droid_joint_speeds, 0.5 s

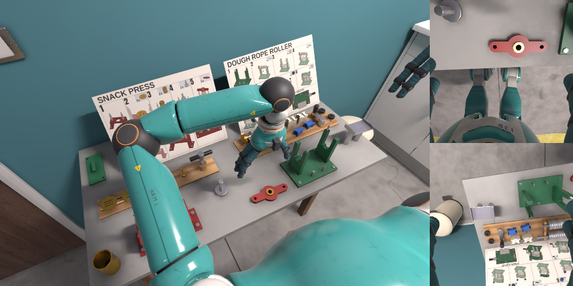R joints 53 144 -4 94 -37 107 104, 331 -395 380, 0 0 -100, 0 100 0, 126, tips 0 -75 146, 12 74 147, -12 74 147. L joints 130 41 -66 109 -70 97 10, 371 -21 190, 0 0 -100, 0 -100 0, 126, tips 0 75 145, 12 -74 147, -12 -74 147. Torso joints 371. Base. Camera 42 210 726, 63 -18 -75, -33 -94 -5

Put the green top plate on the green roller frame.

[0.01, 0.00, 0.00, 0.00, 0.00, 0.00, 0.00, 0.00, 0.000, 0.000, 0.000, 0.000, 0.000, 0.000, 0.000, 0.000, 0.000, 0.00, 0.00, 0.00, 0.00, 0.00, 0.00, 0.00, 0.00, 0.000, 0.000, 0.000, 0.000, 0.000, 0.000, 0.000, 0.000, 0.000, 0.000, 0.028, 0.132, -0.353]
